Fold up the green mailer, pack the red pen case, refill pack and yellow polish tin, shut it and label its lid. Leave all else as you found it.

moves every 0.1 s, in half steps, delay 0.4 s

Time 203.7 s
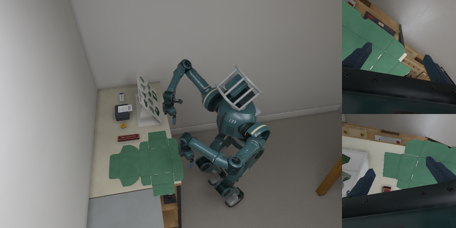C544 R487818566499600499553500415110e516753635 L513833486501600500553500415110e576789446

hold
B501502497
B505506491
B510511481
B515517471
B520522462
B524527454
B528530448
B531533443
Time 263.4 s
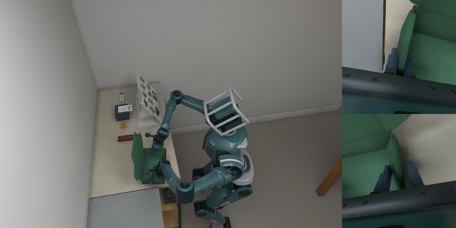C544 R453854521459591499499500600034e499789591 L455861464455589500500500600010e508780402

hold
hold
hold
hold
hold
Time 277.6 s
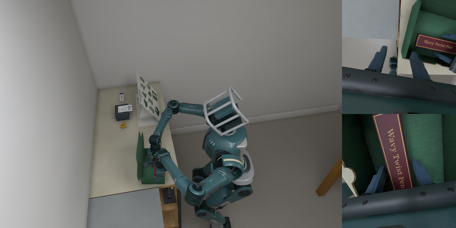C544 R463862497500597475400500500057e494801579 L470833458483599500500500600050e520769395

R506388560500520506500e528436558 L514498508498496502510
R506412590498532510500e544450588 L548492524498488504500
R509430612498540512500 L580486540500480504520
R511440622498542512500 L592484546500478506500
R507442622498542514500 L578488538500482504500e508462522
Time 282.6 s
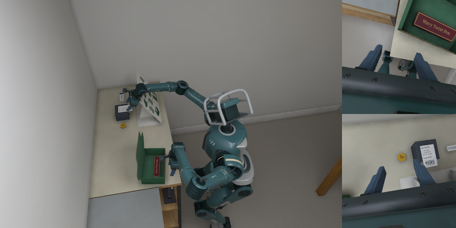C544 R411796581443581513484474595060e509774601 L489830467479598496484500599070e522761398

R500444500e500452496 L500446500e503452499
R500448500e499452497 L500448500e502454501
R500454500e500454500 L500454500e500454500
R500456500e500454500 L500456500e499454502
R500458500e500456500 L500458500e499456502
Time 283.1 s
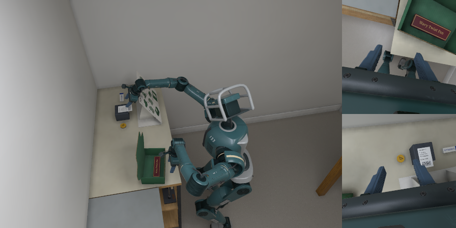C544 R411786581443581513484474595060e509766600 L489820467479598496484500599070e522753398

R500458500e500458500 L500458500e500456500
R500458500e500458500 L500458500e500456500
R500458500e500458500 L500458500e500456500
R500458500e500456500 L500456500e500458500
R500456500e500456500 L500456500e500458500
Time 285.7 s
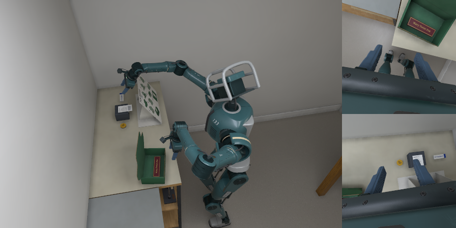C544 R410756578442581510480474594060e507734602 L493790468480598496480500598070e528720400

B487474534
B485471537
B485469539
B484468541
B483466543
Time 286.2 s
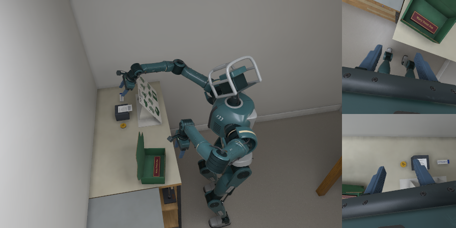C544 R409756571441581504471474592060e503734605 L503789470480598494470500595070e543720406

B482465545
B482463547
B482462548
B481460550
B480459551
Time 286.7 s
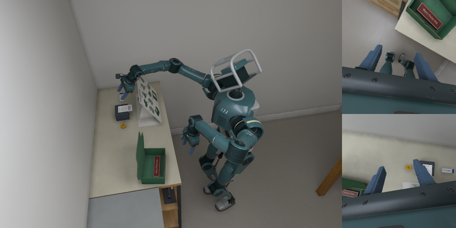C544 R408756563441581497459474587060e497734609 L515789475481598491458500591070e565720418

B480459552
B480458553
B480458554
B479457555
B479457554
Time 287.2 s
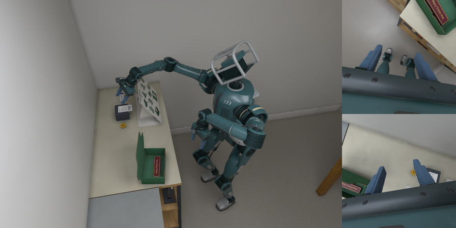C544 R409756552443581486444474579060e488734613 L529789484483598488442500582070e589720437

B479457554
B480457555
B480457555
B480457554
B480458553
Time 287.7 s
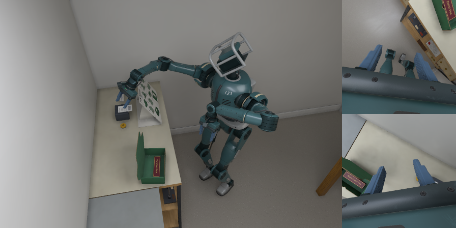C544 R413755539447581475429474565060e478734615 L545789499486598484426500568070e611720462

B480459552
B480460551
B481461550
B481462548
B482463546
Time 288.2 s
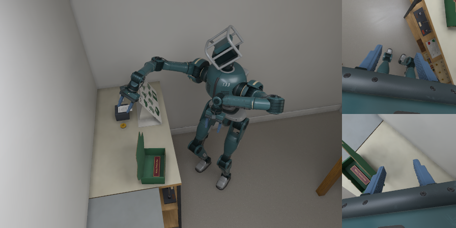C544 R418755528453581465417474550060e468734615 L556789514489598482415500552070e628720491

B483464545
B484466543
B484468541
B485470539
B486472536
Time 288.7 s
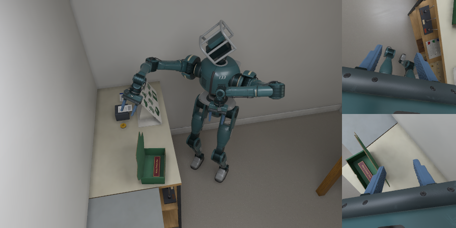C544 R425756520459581458411474536060e458734614 L562789528492598480407500538070e638720520

B487474533
B487476531
B489478528
B490480525
B491483522
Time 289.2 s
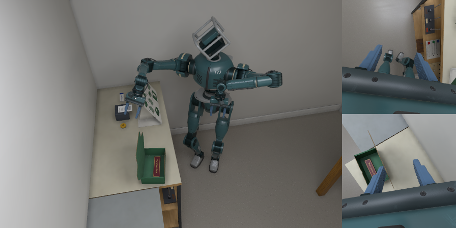C544 R432755513466581452406474522060e451734611 L566789543495598479403500523070e642720545

B492485519
B494488516
R500500500 B495490513
B496493509
B497495506
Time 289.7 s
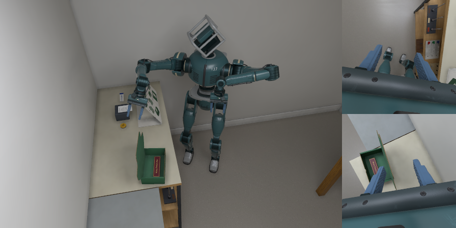C544 R436756510471581449404474513060e446734609 L568789552497598479401500513070e643720562

hold
hold
hold
R479526540507498497500
R457552585513498497500
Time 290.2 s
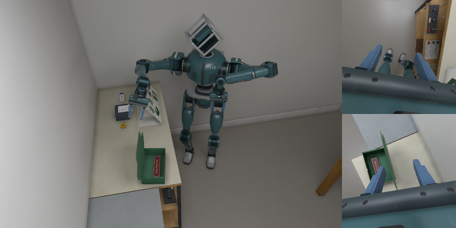C544 R438755509473581448404474509060e444734608 L568789556498598479400500510070e643720569

R442568608515498495500
R446568609517498496500
R449568606517498496500
R449568606517498496500
R447568605517496496500
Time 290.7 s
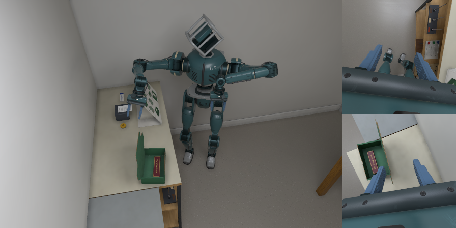C544 R433762519475584452404475507060e438736615 L568789555498598479400500510070e643720570

R447566605517496496500
R449564606517498496500
R449564606518498494500
R449562606518498494500
R450560608517498496500
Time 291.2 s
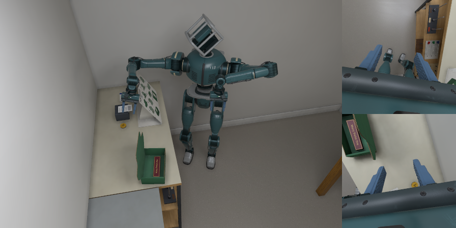C544 R419780547479591464403478501060e425746637 L568789555498598479400500510070e643720570

R452554610515498495500
R453550613515496495500
R452548617517496496500
R454546617517498496500
R456544617517498496500
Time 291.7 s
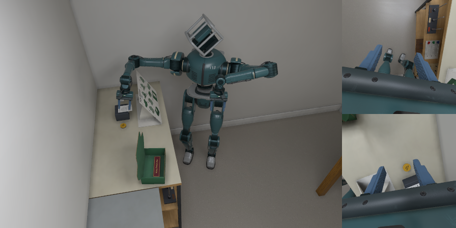C544 R407795571483596476402482496060e421755658 L568789555498598479400500510070e643720570

R456540619517498498500e523528566
R455536621517498498500e524532560
R459534622515498495500e525526556
R461532623515498495500
R463532625517498496497
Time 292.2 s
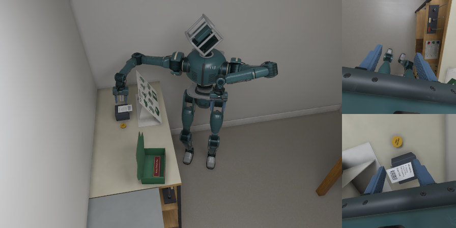C544 R395807602488599490401487491060e424762678 L568789555498598479400500510070e643720570

R464526627517498496500
R467522626517498496500e529510545
R470518629517496498500e530510543
R472516629517496496500e527508536
R472514631517498496500
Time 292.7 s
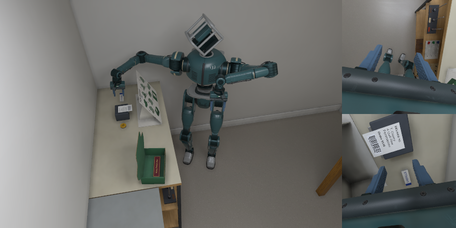C544 R384816634492600504401492488057e431767694 L568789555498598479400500510070e643720570

R474514621515498497500
R484508576511498498500
R494502527
hold
hold
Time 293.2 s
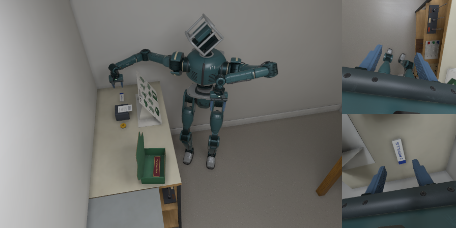C544 R377821667496598518401498484057e438769704 L568789555498598479400500510070e643720570

hold
Re498490500
Re500472502
Re498458502
Re494458499
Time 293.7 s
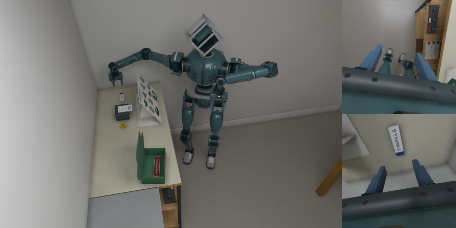C544 R375823677496597523401500483057e439767706 L568789555498598479400500510070e643720570

Re495460493
Re495458493
R500502500e496458491
R500500500e498460491
Re495460487
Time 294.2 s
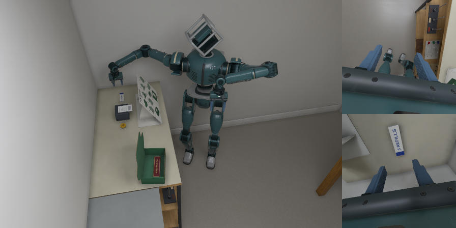C544 R375822677496597523401500483057e439761706 L568789555498598479400500510070e643720570

Re497460487
Re497462485
Re497466485
hold
R500500500
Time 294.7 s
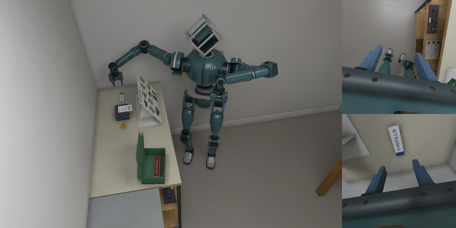C544 R374822677496597523401500483057e438750704 L568789555498598479400500510070e643720570

hold
hold
hold
R502538502500500498500
R501578504499498496500
R501598504499496494500
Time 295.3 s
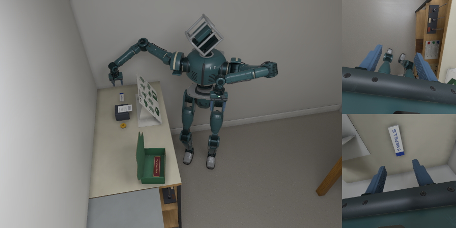C544 R374823677496597523401500483057e437743701 L568789555498598479400500510070e643720570

R501596504501496494500
R503594505501498496500
R503592505501498496500
R501576504
R500558502
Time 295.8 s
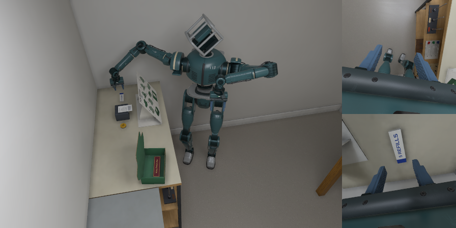C544 R375838678499597522402503482057e434747697 L568789555498598479400500510070e643720570

R500548502
R500544500
R500528500
hold
hold
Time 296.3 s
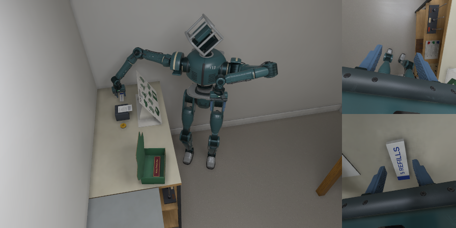C544 R375858679501597523402505481057e428755688 L568789555498598479400500510070e643720570

R500498500500500500496
hold
hold
R500500500500500500496
hold
